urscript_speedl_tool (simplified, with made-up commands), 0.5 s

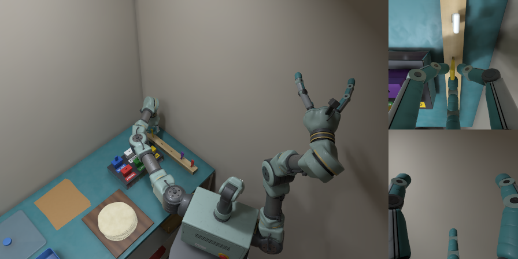R 400 552 638, 16 -18 97, 90 44 -6, 142, tips 0 -82 147, 71 41 147, -71 41 147. L -162 1438 1188, 0 100 0, 19 0 98, 16, tips 0 16 147, 14 -8 147, -13 -8 147. Base. Camera 1533, 5 76 64, 100 -7 0

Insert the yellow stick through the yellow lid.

right: speedl(in_tool([0.000, 0.000, 0.000, 0.00, 0.00, 0.00]), a=5)
right: rq_move(0)
right: set_thumb([0.000, 0.000, 0.000])
right: set_index([0.000, 0.000, 0.000])
right: set_middle([0.000, 0.000, 0.000])
left: speedl(in_tool([0.000, -0.001, 0.001, 0.00, 0.00, 0.00]), a=5)
left: rq_move(255)
left: set_thumb([0.000, -0.008, -0.001])
left: set_index([-0.012, 0.007, -0.003])
left: set_middle([0.012, 0.007, -0.003])
set_base([0.000, 0.000, 0.000])
